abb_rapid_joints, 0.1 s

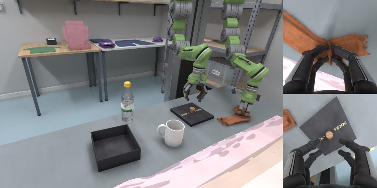R joints 9 -19 74 50 132 131 -128, 482 -259 101, 0 0 -100, -31 -95 0, 48, tips 19 -32 146, 18 32 146, -18 31 147, -18 -31 147. L joints -20 28 18 45 36 -111 7, 580 18 18, 0 0 -100, -67 74 0, 1, tips 18 9 147, 18 -9 147, -18 -8 147, -18 9 147. Torso joints 706. Base. Camera 1217 -775 538, -86 25 -45, 26 97 3
T_ROB_R: MoveAbsJ [8.6,-19.5,73.6,49.9,132.0,131.3,-128.4], vmax, fine, tool0;
T_ROB_R: g_MoveTo 47.8;
T_ROB_R: Set_thumb [18.6,-32.1,146.5];
T_ROB_R: Set_index [18.4,31.7,146.1];
T_ROB_R: Set_middle [-18.4,31.3,146.8];
T_ROB_R: Set_ring [-18.4,-31.4,146.7];
T_ROB_L: MoveAbsJ [-19.7,27.8,18.0,45.1,35.9,-110.6,7.4], vmax, fine, tool0;
T_ROB_L: g_MoveTo 1.2;
T_ROB_L: Set_thumb [18.4,8.6,147.2];
T_ROB_L: Set_index [18.4,-8.6,147.1];
T_ROB_L: Set_middle [-18.4,-7.9,146.8];
T_ROB_L: Set_ring [-18.4,9.0,147.3];
Set_torso [705.9];
Set_base [0.0,0.0,0.0];

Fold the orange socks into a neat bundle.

T_ROB_R: MoveAbsJ [8.5,-19.2,73.5,49.5,131.8,131.5,-128.5], vmax, fine, tool0;
T_ROB_R: g_MoveTo 48.4;
T_ROB_R: Set_thumb [18.6,-32.3,146.8];
T_ROB_R: Set_index [18.4,32.1,146.1];
T_ROB_R: Set_middle [-18.4,32.1,146.7];
T_ROB_R: Set_ring [-18.4,-31.7,146.6];
T_ROB_L: MoveAbsJ [-19.7,27.9,17.7,45.0,35.8,-110.2,7.2], vmax, fine, tool0;
T_ROB_L: g_MoveTo 0.0;
T_ROB_L: Set_thumb [18.4,-17.8,131.4];
T_ROB_L: Set_index [18.4,28.8,122.5];
T_ROB_L: Set_middle [-18.4,27.5,123.4];
T_ROB_L: Set_ring [-18.4,-28.1,123.0];
